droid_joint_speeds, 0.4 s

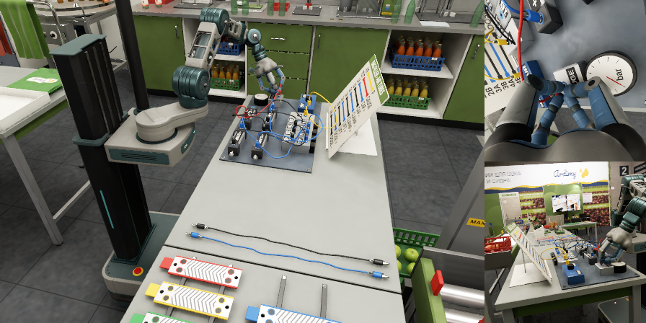R joints -43 -31 40 85 55 50 -76, 478 437 921, 47 -27 -84, -17 91 -39, 6, tips 0 -17 155, 9 0 151, 0 9 151, -15 0 154. Torso joints 567. Base. Camera 572 -1043 1584, -14 80 -59, 99 17 -1

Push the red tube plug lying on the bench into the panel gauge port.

[0.36, -0.08, -0.22, -0.03, -0.73, 0.33, 0.24, 0.90, 0.000, -0.058, 0.032, 0.079, 0.000, 0.047, 0.000, 0.077, 0.047, -0.081, 0.000, 0.051, 0.000, 0.000, 0.000, 0.000]
